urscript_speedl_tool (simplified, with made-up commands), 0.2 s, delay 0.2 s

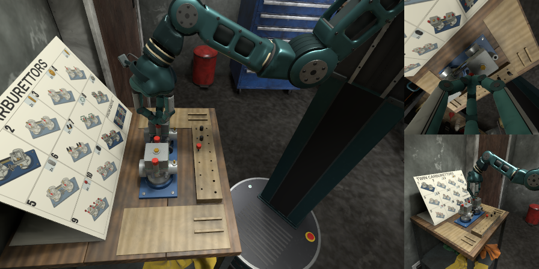R -82 369 408, 0 100 0, 91 0 42, 0, tips 0 -7 154, 6 4 153, -6 3 152. Base. Camera 520, 5 72 69, 100 -8 0

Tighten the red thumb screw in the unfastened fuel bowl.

speedl(in_tool([0.001, 0.001, 0.001, 0.02, 0.04, -2.25]), a=5)
rq_move(239)
set_thumb([0.000, 0.005, -0.003])
set_index([-0.010, -0.005, -0.011])
set_middle([0.011, -0.008, -0.008])
set_base([0.000, 0.000, 0.00])
